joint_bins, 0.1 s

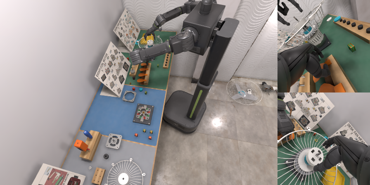R joints 58 44 -78 109 44 -55 38, 510 -88 195, 0 2 -100, 84 55 1, 68, tips 12 -1 105, 20 80 105, 6 79 105, -8 34 54, -18 33 48. L joints 72 37 -122 94 70 -10 3, 437 77 55, -4 -6 -100, -41 91 -4, 13, tips 14 -21 90, 14 -58 91, 5 -37 62, -8 -34 56, -18 -33 51. Torso joints 860. Base. Camera -174 972 1127, 38 -43 -82, -83 -55 -9

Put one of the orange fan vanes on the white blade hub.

131 129 130 131 132 124 128 216 128 128 128 128 128 128 128 128 128 128 128 128 128 128 128 128 128 128 128 128 128 128 43 128 128 128 128 128 128 128 128 128 128 128 128 128 128 128 128 128 128 128
